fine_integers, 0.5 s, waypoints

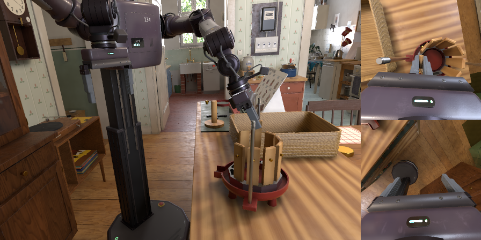R 393 -352 337, 0 0 -100, 0 -100 0, 110. L 673 -24 200, 42 15 -89, 32 -95 0, 9. Base. Camera 935 -682 447, -63 71 -31, 76 65 -6
39262,-35173,33663,31408,-6,-39,11000,67253,-2352,19977,-29434,-4895,-6982,899,0,0,0

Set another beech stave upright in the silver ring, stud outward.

39234,-35139,33653,31400,-7,-21,11000,67389,-2133,19744,-29411,-4918,-7047,0,-9,-2,6
